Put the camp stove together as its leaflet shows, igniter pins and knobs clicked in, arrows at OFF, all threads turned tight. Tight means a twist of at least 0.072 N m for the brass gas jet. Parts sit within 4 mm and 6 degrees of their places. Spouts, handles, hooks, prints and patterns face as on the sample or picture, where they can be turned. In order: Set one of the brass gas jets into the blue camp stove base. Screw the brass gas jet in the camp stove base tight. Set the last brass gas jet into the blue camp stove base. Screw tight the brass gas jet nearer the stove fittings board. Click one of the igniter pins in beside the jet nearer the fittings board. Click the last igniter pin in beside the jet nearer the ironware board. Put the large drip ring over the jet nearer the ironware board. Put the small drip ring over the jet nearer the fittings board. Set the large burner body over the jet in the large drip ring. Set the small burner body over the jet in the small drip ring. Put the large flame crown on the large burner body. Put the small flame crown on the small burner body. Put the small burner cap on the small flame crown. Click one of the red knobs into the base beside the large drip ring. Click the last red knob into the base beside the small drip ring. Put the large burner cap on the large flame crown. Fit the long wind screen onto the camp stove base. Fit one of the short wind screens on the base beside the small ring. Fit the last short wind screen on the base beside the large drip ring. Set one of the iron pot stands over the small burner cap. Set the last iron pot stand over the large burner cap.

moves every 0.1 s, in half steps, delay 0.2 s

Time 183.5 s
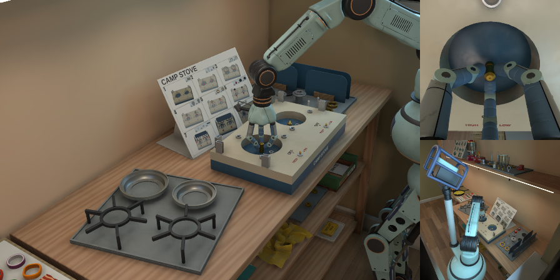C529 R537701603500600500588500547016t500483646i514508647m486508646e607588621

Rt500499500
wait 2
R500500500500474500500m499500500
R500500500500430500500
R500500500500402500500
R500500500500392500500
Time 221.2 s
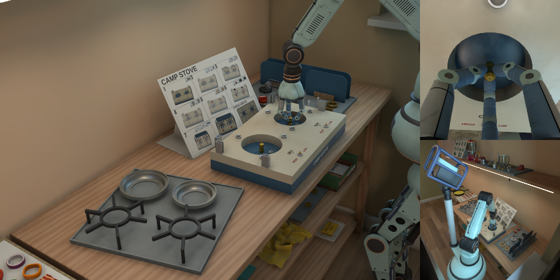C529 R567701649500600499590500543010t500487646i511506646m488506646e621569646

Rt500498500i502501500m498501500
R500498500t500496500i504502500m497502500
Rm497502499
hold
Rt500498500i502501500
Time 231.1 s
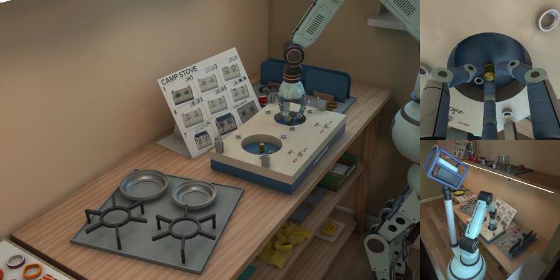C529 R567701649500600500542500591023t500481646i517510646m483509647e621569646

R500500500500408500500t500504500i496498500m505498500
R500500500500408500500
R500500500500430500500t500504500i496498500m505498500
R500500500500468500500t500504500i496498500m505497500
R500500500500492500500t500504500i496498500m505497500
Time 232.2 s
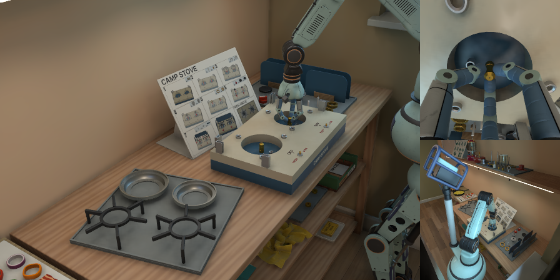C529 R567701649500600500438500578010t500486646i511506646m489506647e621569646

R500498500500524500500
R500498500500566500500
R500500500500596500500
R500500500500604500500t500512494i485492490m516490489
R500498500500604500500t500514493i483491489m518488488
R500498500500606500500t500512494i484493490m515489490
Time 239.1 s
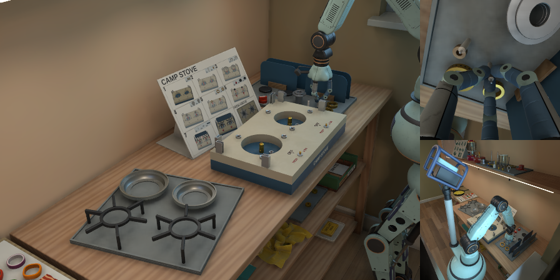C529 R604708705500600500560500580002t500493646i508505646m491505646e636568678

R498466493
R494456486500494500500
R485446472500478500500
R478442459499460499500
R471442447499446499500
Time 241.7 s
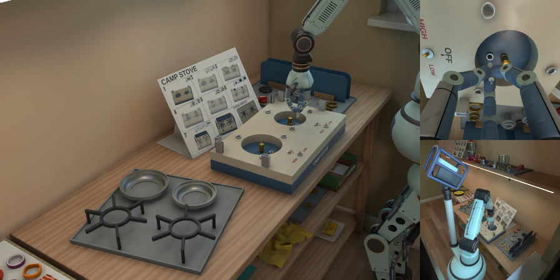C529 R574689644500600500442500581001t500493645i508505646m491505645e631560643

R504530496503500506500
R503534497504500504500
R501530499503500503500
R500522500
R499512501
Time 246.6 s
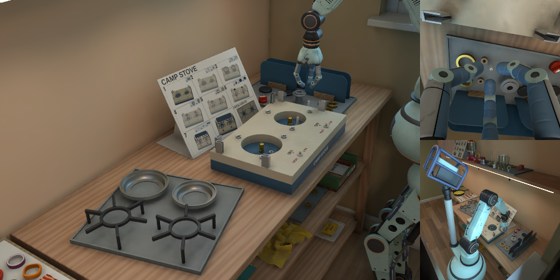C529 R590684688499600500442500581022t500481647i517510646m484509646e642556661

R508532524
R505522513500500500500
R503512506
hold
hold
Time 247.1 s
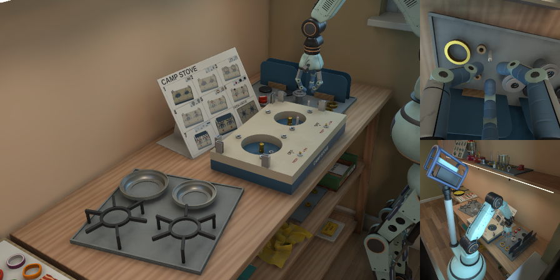C529 R594694698500600500442500581022t500481647i517510646m484509646e638562668

hold
R500514500
R500528500
R499540499
R499546499
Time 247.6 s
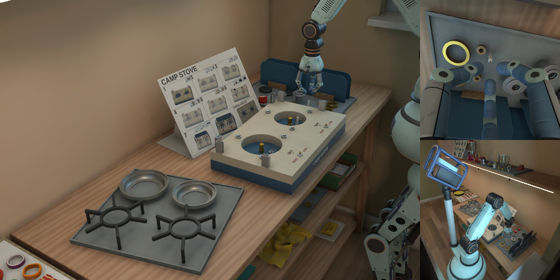C529 R594696698500600500442500581022t500481647i517510646m484509646e637563669

R500544500
R500536500t500505500i497498500m503498500
R500524500
R499512501t500505500i496498500m503498500
Rt500505500i496498500m503498500
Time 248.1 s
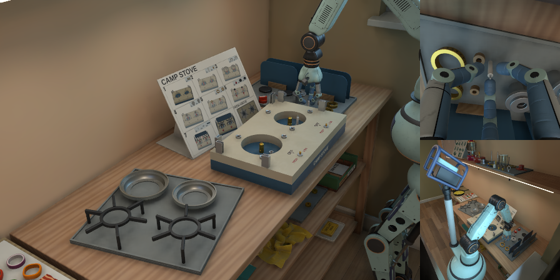C529 R594707698500600500442500581018t500483647i515509646m485509646e631569673

R500502500t500505500i496498500m503498500
Rt500505500i496498500m504498500
Rt500505500i496497500m504498500
Rt500505500i496497500m504498500
Rt500504498i496497498m504497498
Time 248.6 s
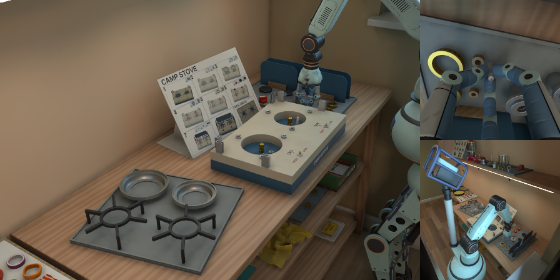C529 R593708698500600500442500581006t500491647i510506647m489506646e630570673

Rt500511493i486492491m514492491
Rt500518487i477487482m523486482
R500498500t500520487i475486480m525485480
R500488500
R501476499i476487482
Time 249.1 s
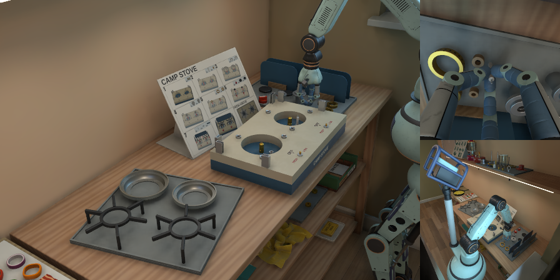C529 R593708698500600500442500581001t500494645i508505646m491505646e630570673

R501460493
R500448486t500518489
R499440466
R499438446
R496438429
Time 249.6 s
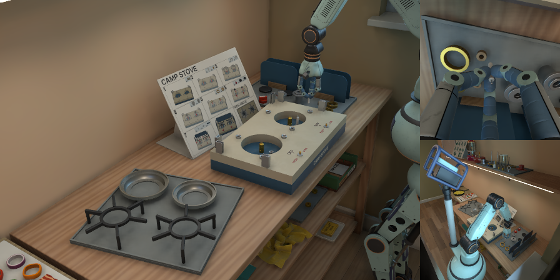C529 R594700696500600500442500581001t500494645i508504646m491505646e635565670

R493440421500502500500
R490444415
R485450414
R477456411499502499500
R473462413i476488482
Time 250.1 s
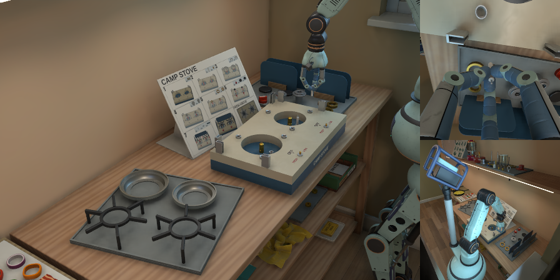C529 R592682675499600501442499582001t500494646i508504646m491505646e644554656

R463466412
R454472412
R449484415i476489482m526487480
R443492418499502501500
R439500422
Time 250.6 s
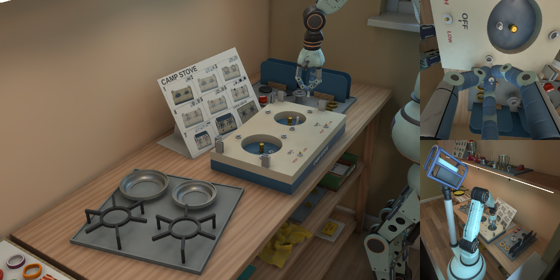C529 R584673653500600501443499582001t500494646i508504646m491505646e647550645

R436508422
R436514422499502499500
R438520421
R440526421
R443530421
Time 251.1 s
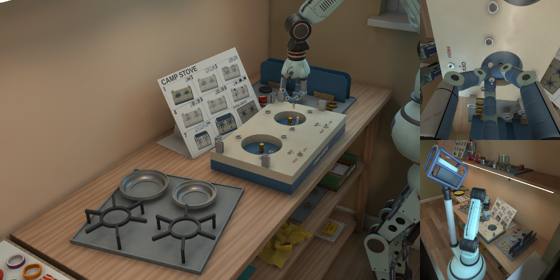C529 R567673631501600501444500583001t500494645i508505646m491505646e635557637

R447532422
R450534425499502501500
R455534432
R462532444
R471528455
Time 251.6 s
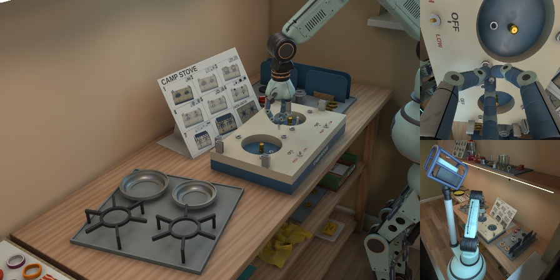C529 R551683607501600501445500584001t500494645i508505646m491505646e621569626

R481522468
R490514482
R494510492t500517489i475490482
hold
hold
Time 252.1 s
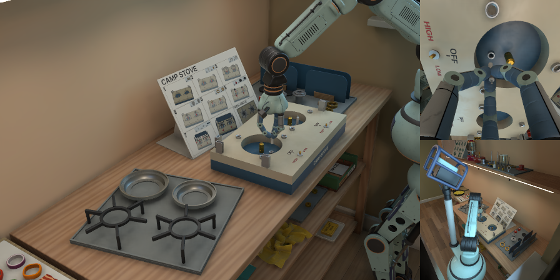C529 R545689597501600500445500584001t500494645i508505646m491505646e614578620

hold
hold
hold
R499516499503500503500
R500532497507500504500
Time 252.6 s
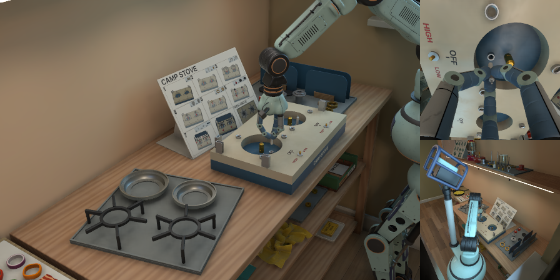C529 R545689597500600500445500584001t500494645i508505646m491505646e614578619

R501534496509500503500
R500528497
R500520500501500501500
R500514503
R500508500
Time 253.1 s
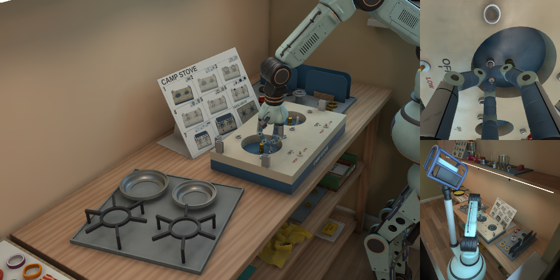C529 R545696597498600505445495584001t500494645i508505646m491505646e612581617

R500504500
hold
Rt499516490m527487479
hold
R500504500t499517490i474489481m528486478
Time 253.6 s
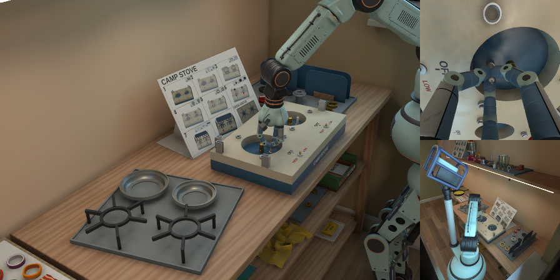C529 R545698597498600505445495584001t500494645i508505646m491505646e611582617

R500508500
R500510500
R500510500
R500512500
R500516500
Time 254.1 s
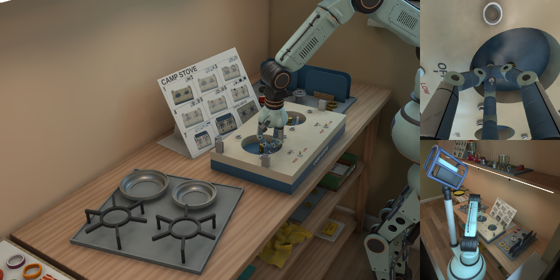C529 R545699597498600505445495584001t500494645i507505646m491505646e611583617

hold
hold
R500506500
R500502500t499513492i480491486m522490484
R500502500t500504498i493497496m508496496
R500502500t500499500i501500500m499500500
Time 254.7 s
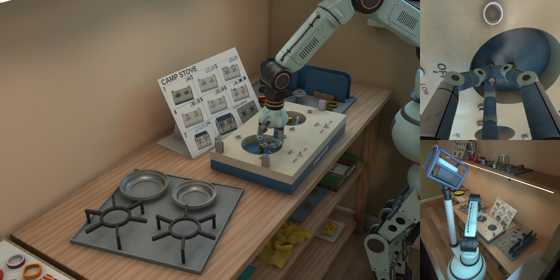C529 R545699597498600505445495584001t500494645i507505645m491505646e611583617

Rt500497500i502501500m498501500
Rt500495500i504502500m496502500
Rt500491500i506503500m495503500
R500500500t500492500i507503500m495503500
Rt500495501i503501501m499501501
hold
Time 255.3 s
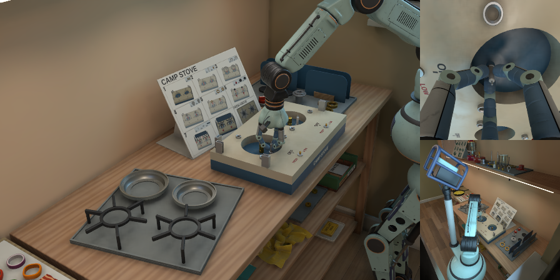C529 R545700597498600505445495584011t500488646i512508646m486508646e611583617

hold
Rm501500500
R500492500
R500484500
R500474500
R497464503
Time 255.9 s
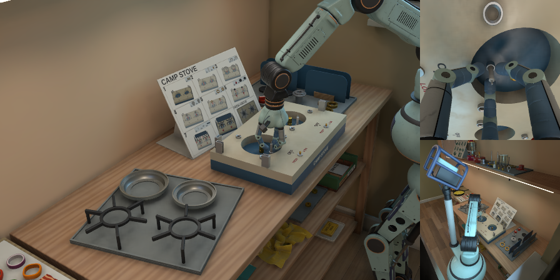C529 R545699597498600505445495584018t500483647i515509647m485509647e611583617

R489458509
R479454516t500495500i505502500m495502500
R471448522499492499500t500491500i507504500m492504500
R468442525497480497500i507504500
R468442525494460497500
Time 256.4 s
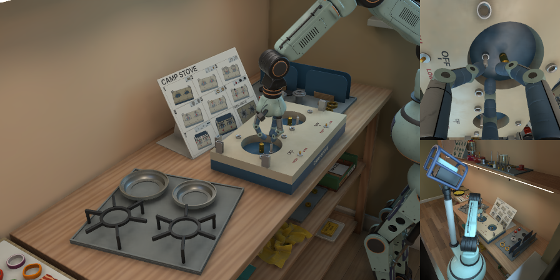C529 R542689599498600505445495584020t500482647i515509647m485509647e613579619

R471446522494446497500
R475454520496460499500
R481464517499482499500
R485476513
R487484510500498500500t500495500i505503500m496503500
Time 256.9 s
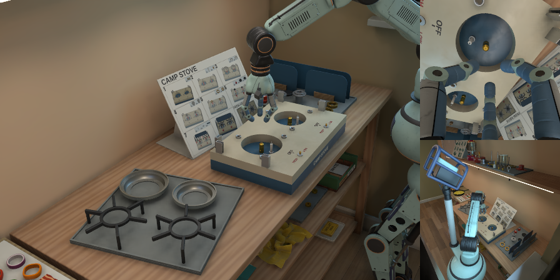C529 R534674605499600500421499562036t500474647i522513647m478513647e613578624

R490492507t500488500i510506500m490506500
R493496504
hold
hold
hold
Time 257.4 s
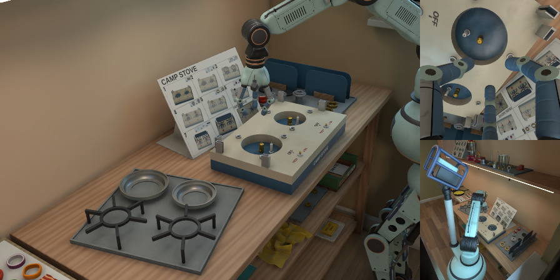C529 R531670607499600500419500559050t500466647i528516647m472516647e612579625

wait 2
B500501500
B500503500
B500506500
B500509500
B500511500
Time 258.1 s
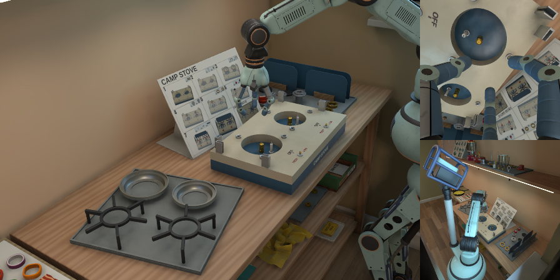C529 R531670607499600500419500559059t500462647i532519647m468519647e612579624

B499513500
B499515500
B500518500
B500520500
B499522500
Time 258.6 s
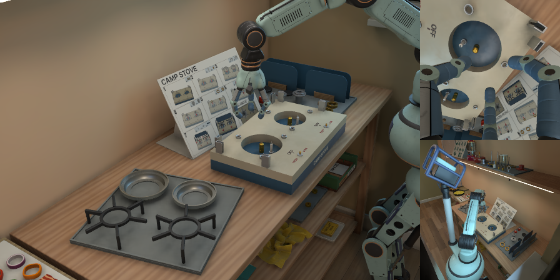C529 R527670601499600500419499559059t500462647i532519647m468519647e608579619

B499524500
B500526500
B500528500
B499529500
B499530500
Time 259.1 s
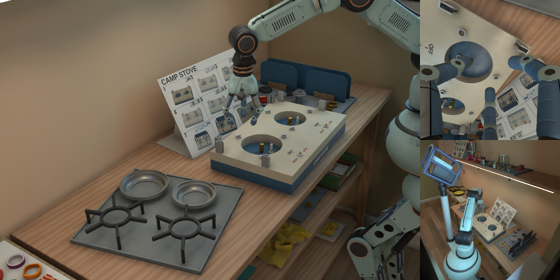C529 R520670590499600500419499559059t500462647i532519647m468519647e602579608

B499533499
B499534499
B499535500
B499536500
B499536500
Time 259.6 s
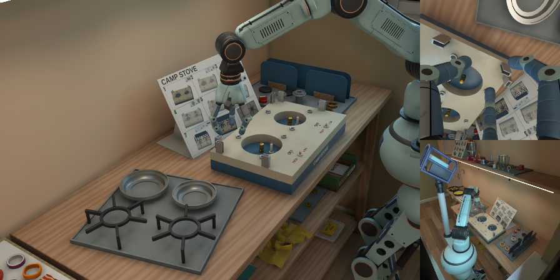C529 R510670575499600500419500559059t500462647i532519647m468519647e592579594

B500538500
B500538500
B499539500
B499539500
B499540500
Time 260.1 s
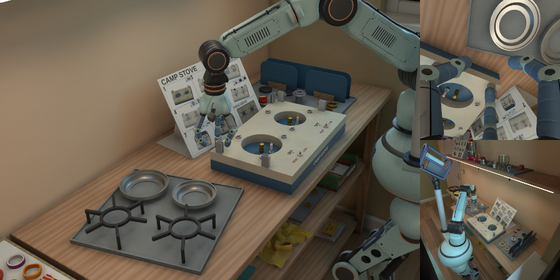C529 R498670558499600500419500559059t500462647i532519647m468519647e581579577

B499539500
B499539499
B499540499
B499540500
B499538500
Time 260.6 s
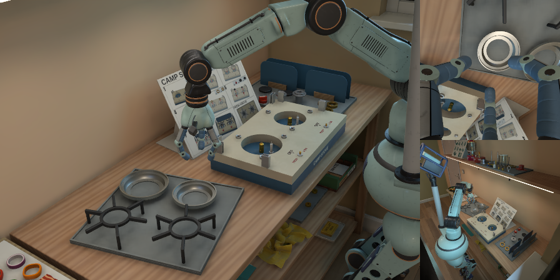C529 R486670540499600500420500559059t500462647i532519647m468519647e569579559

B499537500
B499536500
B499536500
B499535500
B500534500
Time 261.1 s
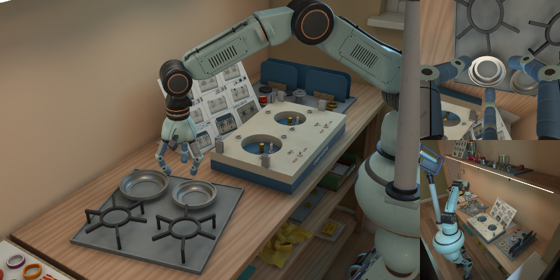C529 R475670522499600500420500559059t500462647i532519647m468519647e557579541

B500533500
B499531500
B499529499
B499527499
B499526500
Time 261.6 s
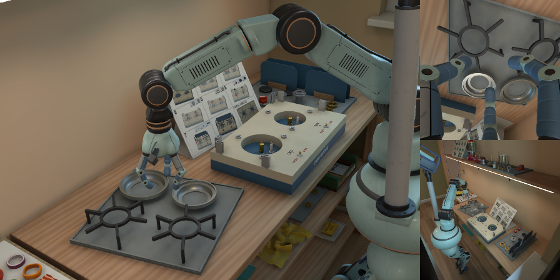C529 R465670507499600500420500559059t500462647i532519647m468519647e547579525

B500524500
B500522500
B500520500
B499517500
B499515500
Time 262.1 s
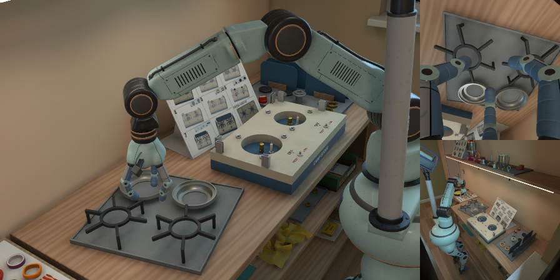C529 R457670496499600500420500560059t500462647i532519647m468519647e540579514

B500513500
B500511500
B500508500
B500506500
hold
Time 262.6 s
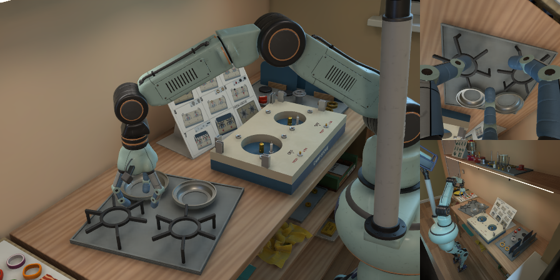C529 R453670490499600500420500560059t500462647i532519647m468519647e535579507

hold
hold
hold
hold
hold
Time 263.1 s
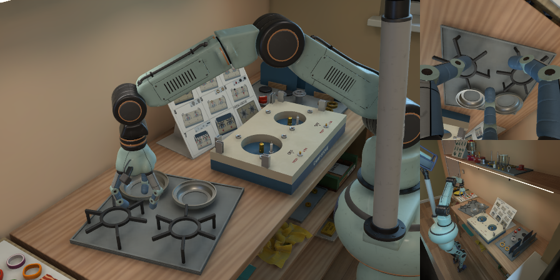C529 R453670489499600500420500560059t500462647i532519647m468519647e534579506

Rt500494501i506503501m494503501
Rt500472501i524514501m476514501
Rt500448494i545526494m454526494
Rt500441482i551529485m447531482
Rt500458480i541524480m459524479
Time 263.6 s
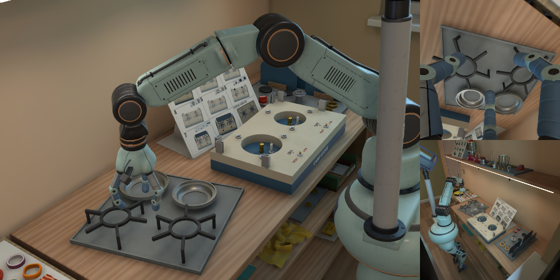C529 R453670489499600500420500560092t500445649i546527649m454527649e534579506

Rt500478485
Rt500493494
hold
Rt500498497
Rt500502501i497498502m504498503
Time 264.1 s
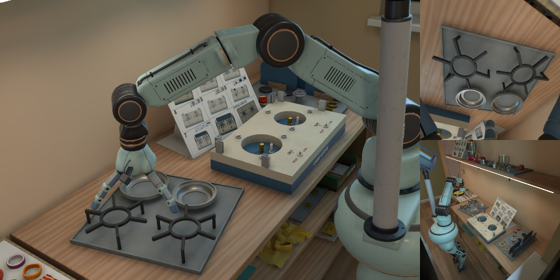C529 R453670489499600500420500560142t500392629i595555629m405555629e534579506

R499498507t500511509i489493508m511493508
R498496520t500512510m511493509
R495496534t500512510i490494508m510494508
R493500548t500503501i496498502m504498502
R487504565t500502501i497499502m504498502
R485508577t500505503i492496505m509495505
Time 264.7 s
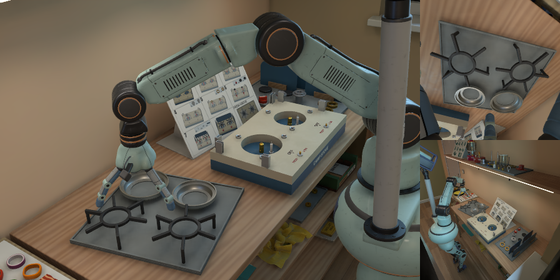C529 R452669493499600500420500559142t500404638i585549637m416548637e534579508

R482514585t500514507i481489509m520489509
R479518591t500500501i499499501m499500500
R476522594t500497498
R475526592t500494497m490506495
R475530590
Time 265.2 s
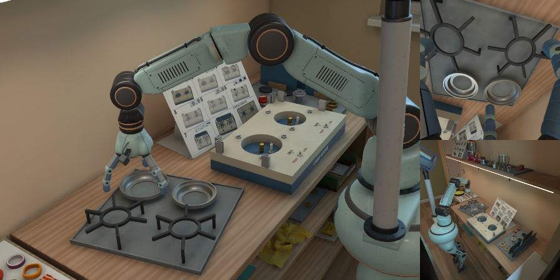C529 R448672514499600500420500559142t500413643i571541644m430541645e531583518

R475534590i502501499
R478538590
R481540587
R485544585
R492546584
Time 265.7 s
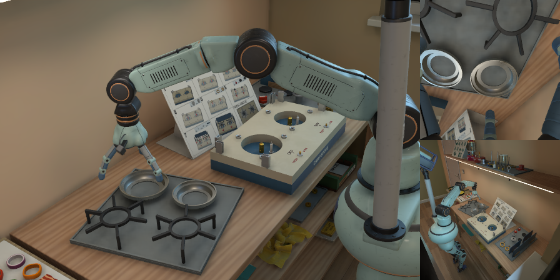C529 R441681539500600499420500559142t500407640i580546640m420546640e525596529

R500544572
R507542559
R511534544501500499500
R512526534
R509516520
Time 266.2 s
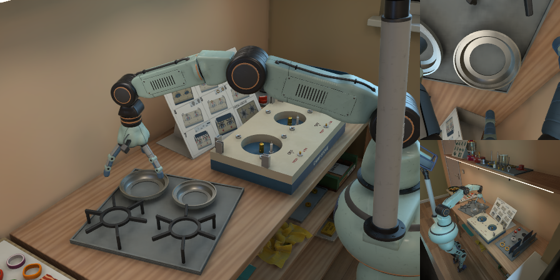C529 R440693560500600499420500559142t500407640i580546640m420546640e522609540

R506508511
R504504504
hold
hold
R497512500
